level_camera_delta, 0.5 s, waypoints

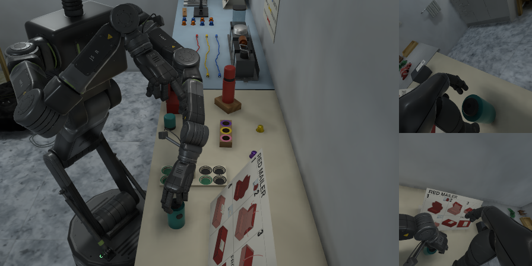R -88 521 813, 0 100 0, 80 0 -59, 96, tips 15 -12 123, 24 105 124, 6 106 125, -10 40 66, -22 39 59. L -73 869 776, 0 100 0, 45 0 89, 69, tips 15 -6 124, 24 -89 125, 7 -89 125, -10 -40 66, -21 -39 59. Base. Camera 1778, 0 61 79, 100 0 0

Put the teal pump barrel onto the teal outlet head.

R500500499500500500500t500500500i499500500m500500500r500500500l500500500 L500522500500500500483t500494500i500513500m500514500l500500500 B500500500
